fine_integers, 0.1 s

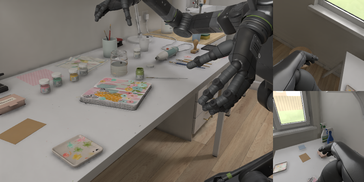R 566 -265 1022, 19 72 -67, 96 -1 27, 96, tips 15 -12 123, 21 106 124, 4 106 125, -13 107 122, -28 104 102. L 457 287 990, 74 -26 -62, -11 -96 27, 96, tips 15 12 123, 21 -106 124, 4 -106 125, -13 -107 122, -28 -104 102. Camera 666 756 1193, -16 -90 -41, -98 18 1
56598,-26502,102181,-17131,-19161,-10257,9600,1493,-1193,12310,2112,10562,12425,393,10625,12532,-1256,10666,12164,-2815,10434,10224,45740,28675,98974,25934,231,11757,9600,1501,1195,12310,2111,-10563,12425,399,-10616,12531,-1257,-10691,12154,-2816,-10435,10224

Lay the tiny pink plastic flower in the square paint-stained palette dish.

56599,-26512,102150,-17131,-19161,-10257,9600,1493,-1193,12310,2112,10562,12425,393,10625,12532,-1256,10666,12164,-2815,10434,10224,45740,28675,98974,25934,231,11757,9600,1501,1195,12310,2111,-10563,12425,399,-10416,12531,-1257,-10691,12154,-2816,-10435,10224
